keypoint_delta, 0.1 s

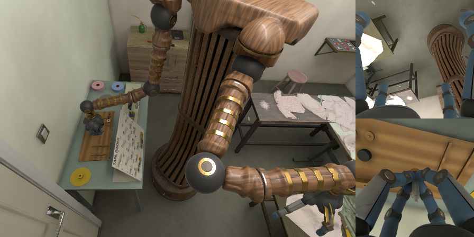R -471 1240 778, -1 100 0, -46 0 -89, 5, tips 0 -12 179, 13 0 179, 0 13 179, -12 0 178. L 536 737 191, 0 100 0, -91 0 -42, 195, tips 0 110 179, 110 0 179, 0 -110 179, -110 0 179. Base. Camera 1339, 8 79 60, 100 -10 0

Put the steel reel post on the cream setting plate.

R508500553495501496504501504t500516491i475498484m501477485r522499485 L500500500 B500500500
